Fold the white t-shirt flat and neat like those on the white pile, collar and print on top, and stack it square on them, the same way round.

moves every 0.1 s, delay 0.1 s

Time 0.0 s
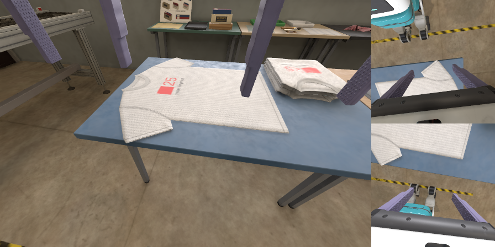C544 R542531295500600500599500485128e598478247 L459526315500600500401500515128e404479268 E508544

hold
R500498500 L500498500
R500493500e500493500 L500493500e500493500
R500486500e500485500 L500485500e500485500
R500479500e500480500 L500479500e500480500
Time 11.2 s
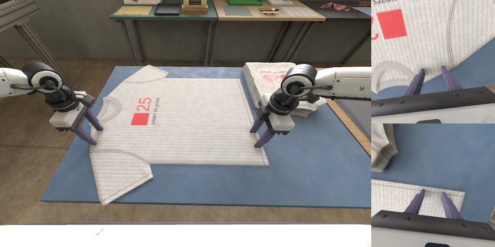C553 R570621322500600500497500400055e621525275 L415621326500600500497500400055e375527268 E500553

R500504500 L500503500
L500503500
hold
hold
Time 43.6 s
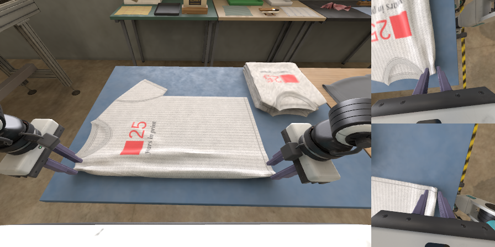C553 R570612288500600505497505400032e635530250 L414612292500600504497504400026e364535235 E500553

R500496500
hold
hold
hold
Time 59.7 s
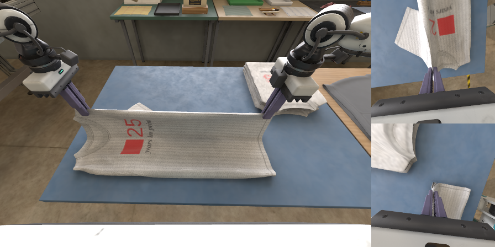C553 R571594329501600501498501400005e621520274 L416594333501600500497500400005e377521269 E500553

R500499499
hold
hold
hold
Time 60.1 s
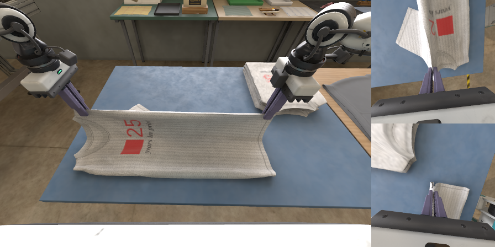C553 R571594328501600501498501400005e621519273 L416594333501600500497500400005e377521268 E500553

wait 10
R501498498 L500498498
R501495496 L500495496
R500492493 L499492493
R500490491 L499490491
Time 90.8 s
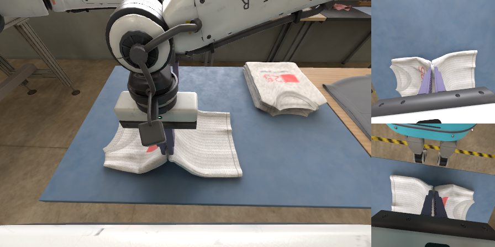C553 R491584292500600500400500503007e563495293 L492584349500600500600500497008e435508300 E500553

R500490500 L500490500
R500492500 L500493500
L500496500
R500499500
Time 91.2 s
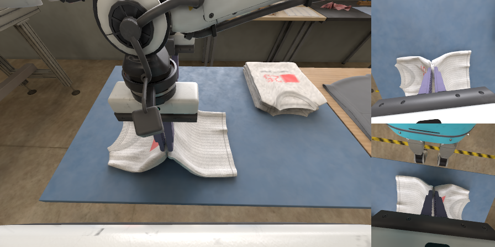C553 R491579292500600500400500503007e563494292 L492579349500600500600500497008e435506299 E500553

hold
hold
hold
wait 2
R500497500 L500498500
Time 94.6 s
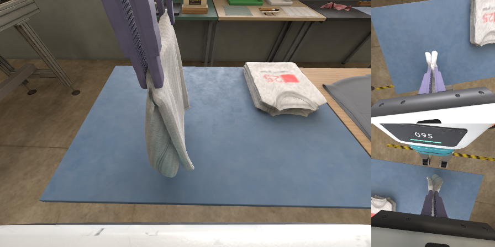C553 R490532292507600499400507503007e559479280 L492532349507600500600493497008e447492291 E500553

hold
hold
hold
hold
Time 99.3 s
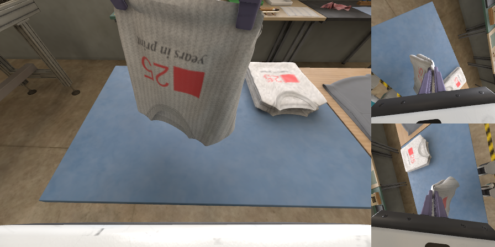C553 R525520314519588543464547419007e584474269 L473520337520588543535452581008e402479263 E500553

R506495512503488499500 L499496490502489500500
R505495511502489499500 L499496490502489500500
R504496511501490499500 L500495491501489500500e503496497
R504496511501490500500 L500495491501490500500e503497500
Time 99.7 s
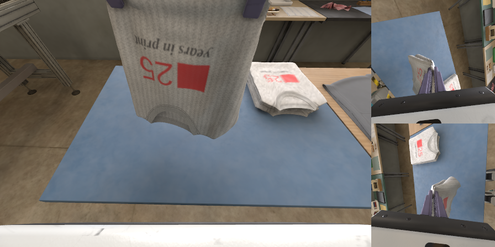C553 R528518319512586549480550416007e591478270 L472518333512586549520449584008e403475258 E500553

R503496510502491500500 L500497492501491500500e505495496
R503496508502492500500 L501496492501492500500
R502497507501493500500 L501496493500493500500
R502497507501494500500 L501497495500494500500
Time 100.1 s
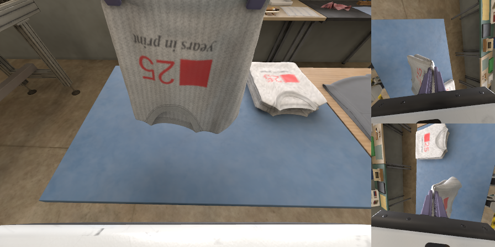C553 R529516324505585552491552415007e595481270 L472516329505585552508448585008e405473257 E500553

R501498506501495500500 L500498496501495500500
R501498504501496500500 L500498496501496500500
R500498502500497500500 L500498497500497500500
R500499502500498500500
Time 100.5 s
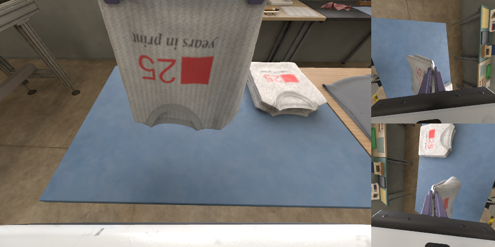C553 R530516326501585553498553415007e598482270 L473515327501585553502447585008e407471255 E500553

hold
L500500499
hold
hold
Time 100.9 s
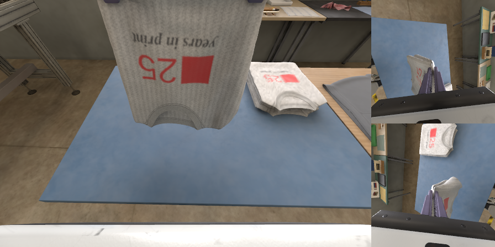C553 R530515327500585553499553415007e598483271 L473515327500585553501447585007e408471255 E500553

hold
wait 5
B499500499
B497500494
B493500482
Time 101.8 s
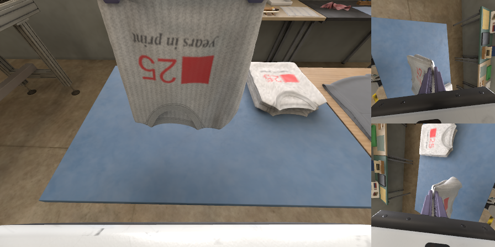C553 R530515327500585553499553415007e598483271 L473515327500585553501447585007e408471255 E500553

B487500468
R502499499 L502499499 B482501454
R502499498 L502499499 B477501443
B474502435
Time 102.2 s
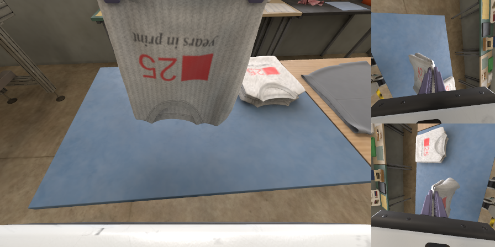C553 R530515327500585553499553415007e597483274 L473515327500585553501447585008e407471254 E500553

R501499499 B472502430
B471502427
L500499500 B471502427
L501499500 B472502430
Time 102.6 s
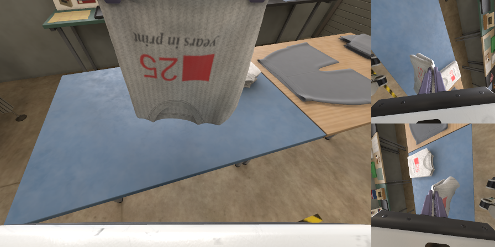C553 R531515327500585553499553415007e597483275 L473515327500585553501447585008e407471254 E500553

B475501436
L499500500 B478501444
B482501455
B487501467
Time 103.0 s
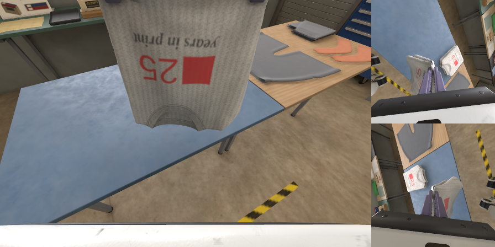C553 R531515327500585553499553415007e597483273 L473515327500585553501447585008e407471255 E500553

R498500500 L498500500 B493500481
B498500492
R499501502 B502500493
B503500484
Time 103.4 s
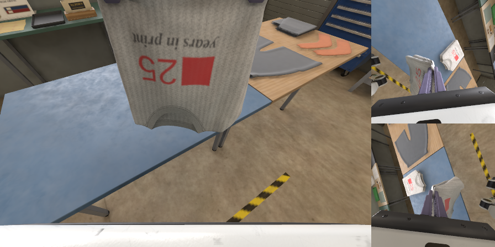C553 R530515326500585553500553415007e598483271 L473515327500585553500447585008e408471255 E500553

L500500500 B504500473
B505500462
R501499499 L501500500 B507499453
B508499445
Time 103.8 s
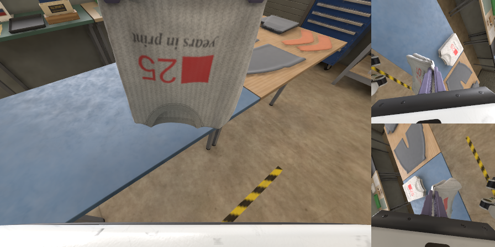C553 R530515327500585553500553415007e597483272 L473515327501585553500447585008e407471253 E500553

R502500500 B509500439
L501500500 B510500432
B511499427
B512499424
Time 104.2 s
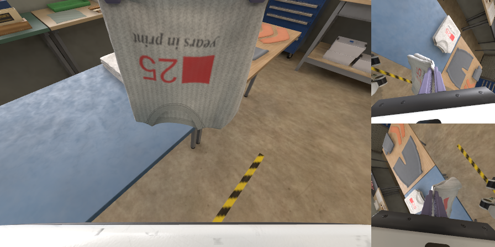C553 R531515327500585553500553415007e597483273 L473515327500585553500447585008e407471252 E500553

R501500500500501500500 L501499500 B512499422
Re499497497 B512499420
B512499420
B512499423
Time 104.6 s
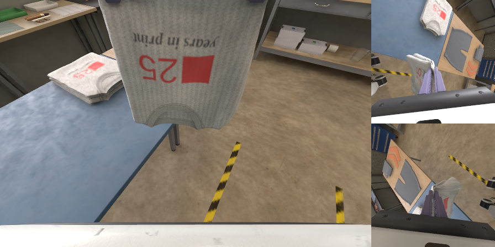C553 R531515326501585553499553415007e597482272 L473515327500585553500447585008e407471252 E500553

B511499426
L500500500 B510499430
B510500435
B509500442
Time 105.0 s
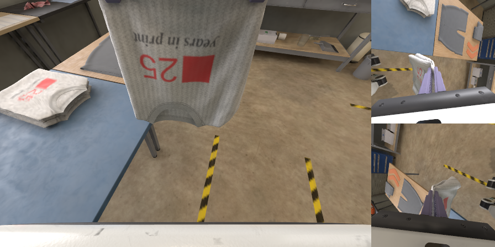C553 R531515327500585553499553415007e597482272 L473515327500585553500447585008e407471253 E500553

R499500500 L499500500 B508500450
B506500458
B505500467
L499499499 B503500477
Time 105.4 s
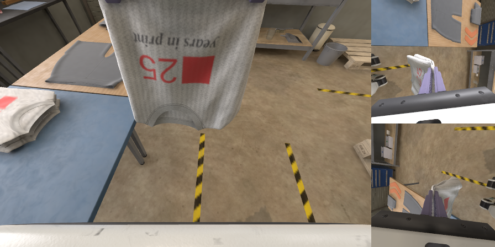C553 R530515326500585553499553415007e597482271 L473515327500585553500447585008e407471254 E500553

R499500500 B502500488
L498500499 B503500497
B509500500
R499500501 B519500500
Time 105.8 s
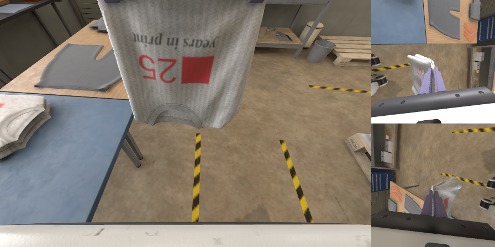C553 R530515327501585553499553415007e598482270 L473515327500585553500447585008e408471255 E500553

L501501502500500500500 B530500500
L501501503 B540500500
B548500500
B555500500
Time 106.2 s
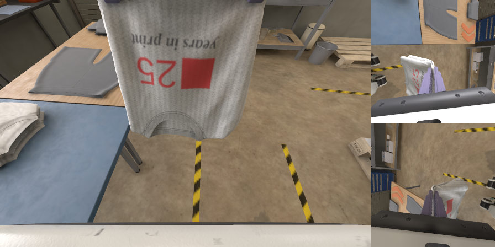C553 R530515327501585553499553415007e598482268 L473515327500585553500447585008e408471253 E500553

B561500500
B565500500
B566500500
B566500500
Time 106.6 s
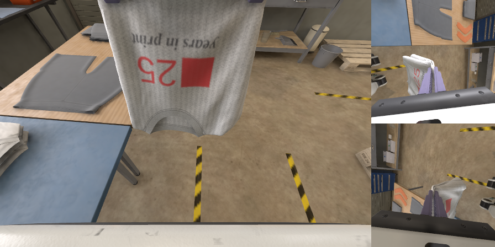C553 R530515327501585553499553415007e598482266 L473515327500585553500447585008e408471251 E500553

B565500500
R500499500500499500500 B562500500
B557500500
B550500500
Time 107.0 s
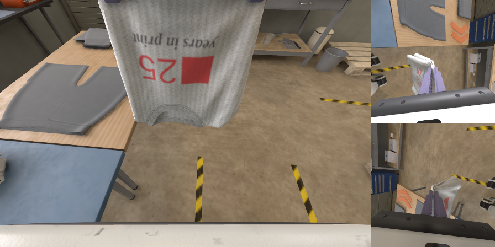C553 R530515327500585553500553415007e598482267 L473515327500585553500447585008e408471252 E500553

B542500500
B533500500
B523500500
B513500500
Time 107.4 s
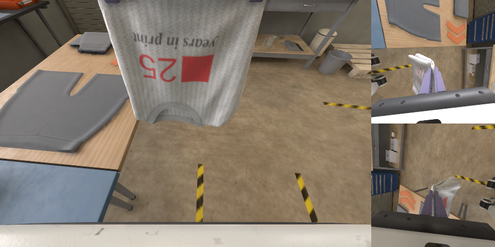C553 R530515327500585553500553415007e598482268 L473515327500585553500447585008e408471254 E500553

B504500502
B500500506
B501500512
R500500500 B503500519
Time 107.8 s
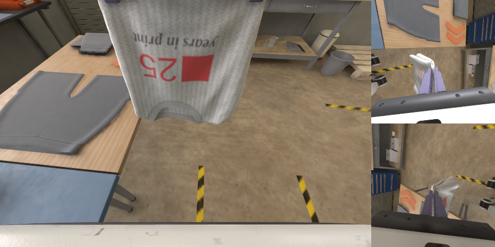C553 R530515327500585553500553415007e598482270 L473515327500585553500447585008e408471256 E500553

B505500527
L499500500 B506500534
R499500500 B506500540
B507500545
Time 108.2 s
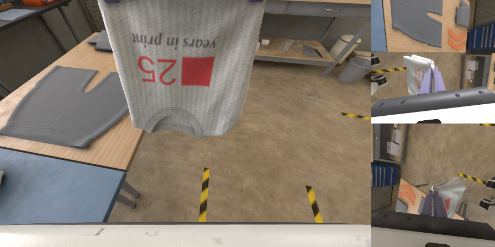C553 R530515327500585553500553415007e599482268 L473515327500585553500447585008e408471256 E500553

L499500500 B508500551
L499500500 B509500557
R499500500 B509501562
B510501566
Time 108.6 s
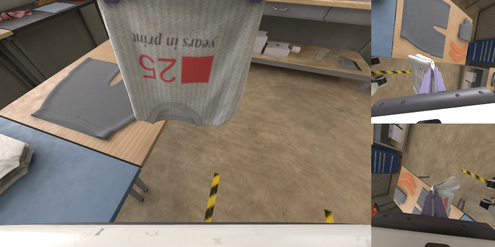C553 R530515327500585553500553415007e599482267 L472515327500585553500447585008e408471257 E500553

B510501570
L500500500500499500500 B511501574
B511501578
L499499500 B512501580
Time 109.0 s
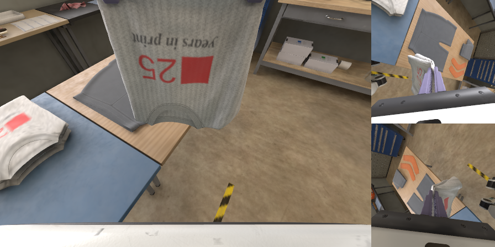C553 R530515327500585553500553415007e599482267 L472515327500585553500447585007e409471257 E500553

B512501581
B512501583
B512501584
B512501584
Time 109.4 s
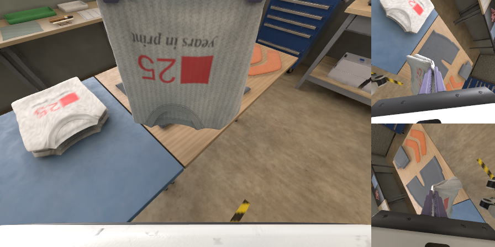C553 R530515327500585553500553415007e599482266 L472515327500585553500447585007e409471257 E500553

B512501583
B512500582
B512500581
B512501578
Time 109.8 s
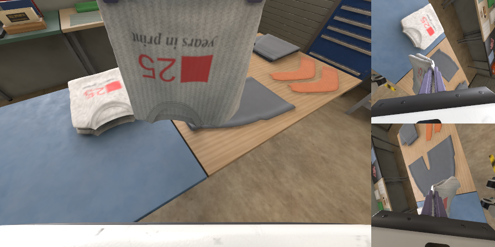C553 R530515327500585553500553415007e599482266 L472515327500585553500447585007e409471257 E500553

B511501575
B510501572
B510501569
B510501565
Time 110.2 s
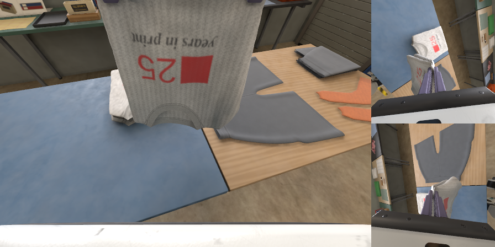C553 R530515327500585553500553415006e599482267 L472515327500585553500447585007e409471257 E500553

L500500500 B509500559
B508500554
B507500549
B506500543
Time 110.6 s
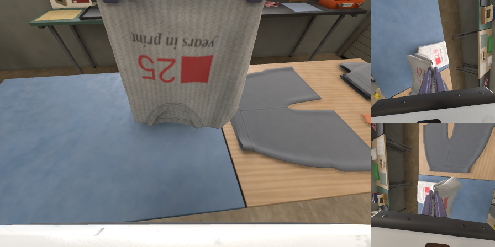C553 R530515327500585553500553415006e599482268 L472515327500585553500447585007e408471256 E500553

L500500500 B505500536
B504500529
B504500523
R501500499 L501500500 B503500516
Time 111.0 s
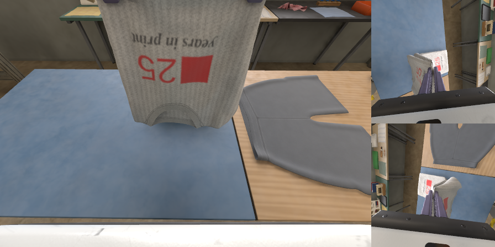C553 R530515327500585553500553415006e598482269 L472515327500585553500447585007e408471256 E500553

R502500500 B501500509
hold
L501499499
hold
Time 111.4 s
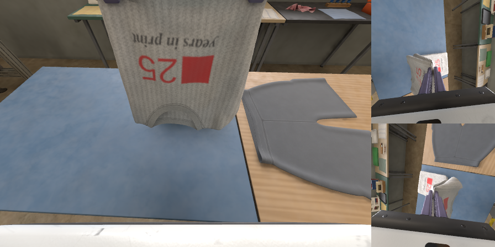C553 R530515327500585553500553415006e598482270 L473515327500585553500447585007e408471255 E500553

hold
hold
hold
hold
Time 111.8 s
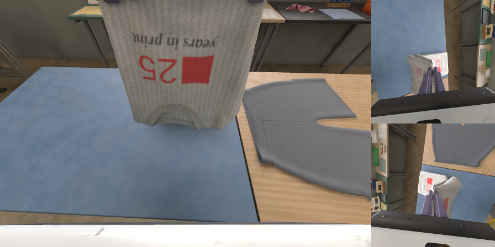C553 R530515327500585553500553415006e598482270 L473515327500585553500447585007e408471255 E500553

L500500500
hold
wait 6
B508500496
B521500491
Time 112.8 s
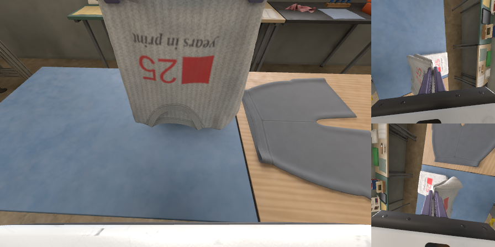C553 R530515327500585553500553415006e598482270 L473515327500585553500447585007e408471255 E500553

B532500487
B531500488
B518500493
hold
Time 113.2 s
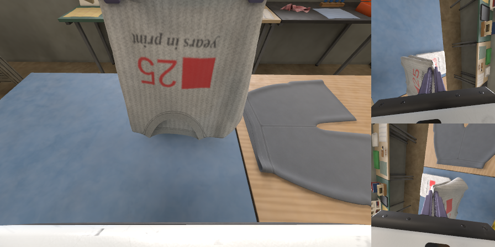C553 R530516327500585553500553415006e598482269 L473516327500585553500447585007e408471254 E500553

hold
hold
hold
hold
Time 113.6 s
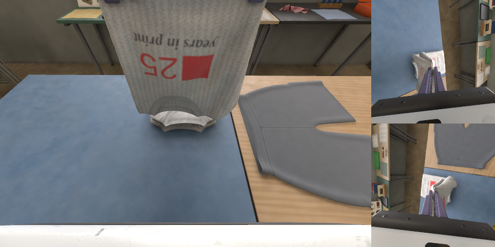C553 R530515327500585553500553415006e598482270 L473515327500585553500447585007e408471256 E500553

hold
hold
hold
hold
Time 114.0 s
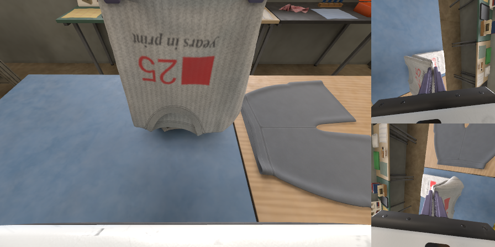C553 R530515327500585553500553415006e598482270 L473515327500585553500447585007e408471255 E500553

hold
hold
R500500500 L500500500
hold
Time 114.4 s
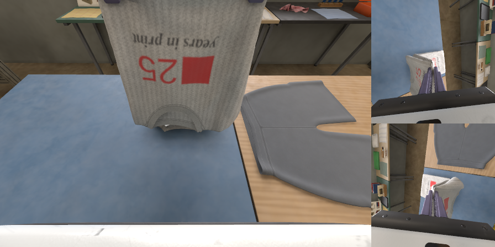C553 R530515327500585553500553415006e598482270 L473515327500585553500447585007e408471255 E500553

hold
hold
hold
hold
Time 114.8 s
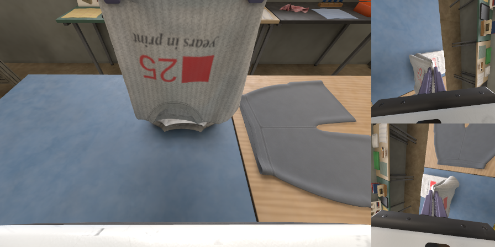C553 R530515327500585553500553415006e598482270 L473515327500585553500447585007e408471255 E500553

hold
hold
hold
hold
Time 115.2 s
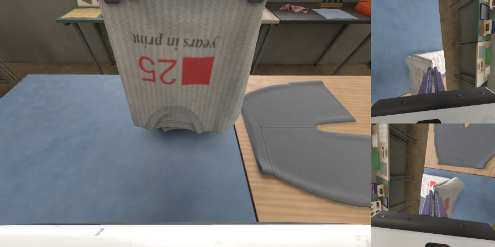C553 R530515327500585553500553415006e598482270 L473515327500585553500447585007e408471255 E500553

hold
hold
hold
hold
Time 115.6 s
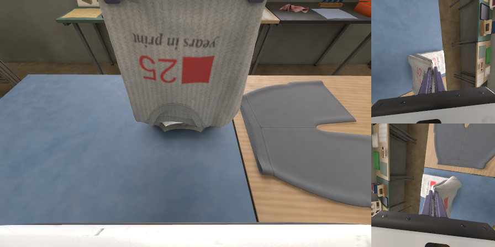C553 R530515327500585553500553415006e598482270 L473515327500585553500447585007e408471255 E500553

hold
hold
hold
hold
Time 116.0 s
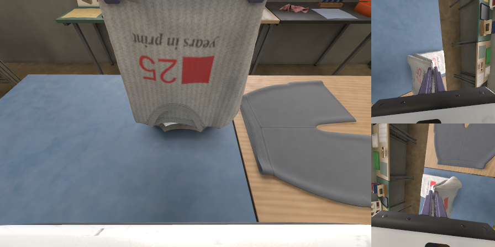C553 R530515327500585553500553415006e598482270 L473515327500585553500447585007e408471255 E500553

hold
hold
hold
hold
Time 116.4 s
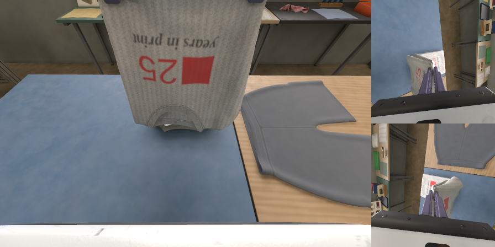C553 R530515327500585553500553415006e598482270 L473515327500585553500447585007e408471255 E500553

hold
hold
hold
hold
